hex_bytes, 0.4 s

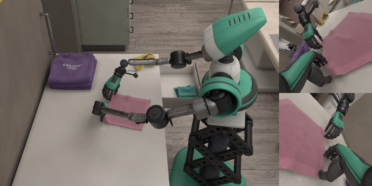R -162 1320 1437, -20 98 0, -48 -10 -87, 49, tips 15 12 123, 21 76 125, 4 76 126, -13 76 121, -28 78 109. L -202 1319 1267, -15 98 11, -17 9 -98, 43, tips 15 -18 124, 21 -76 125, 4 -76 125, -13 -76 122, -28 -77 109. Base. Camera 2139, 1 67 74, 100 -1 0

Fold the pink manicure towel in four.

7C07C980A7FE7F983E7DF8028388108008008008008008008008008008008008007D18408047F67F97C48E1800800800800800800800800800800800800800800800800800800
